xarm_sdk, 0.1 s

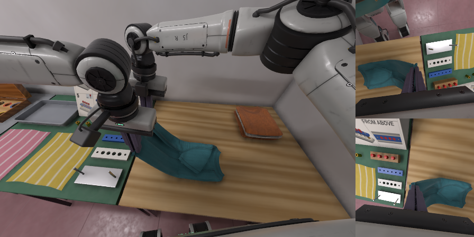R 489 68 953, -3 12 -99, -23 -97 -12, 3. L 358 97 953, 8 10 -99, 22 97 11, 5. Base. Head -7 46. Camera 150 -10 1282, 69 -8 -72, -12 -99 0
right.set_servo_cartesian([489.2, 67.6, 953.5, -173.4, 3.0, -12.8])
right.set_gripper_position(18)
left.set_servo_cartesian([357.8, 97.1, 952.8, 173.5, 3.2, 166.7])
left.set_gripper_position(33)
base.move(0.0, 0.0, 0.0)
head.move(-6.9, 45.8)

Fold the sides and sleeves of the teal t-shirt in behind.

right.set_servo_cartesian([487.2, 62.7, 970.2, -171.9, 3.2, -12.7])
right.set_gripper_position(8)
left.set_servo_cartesian([356.3, 91.1, 969.6, 172.0, 3.0, 166.6])
left.set_gripper_position(19)
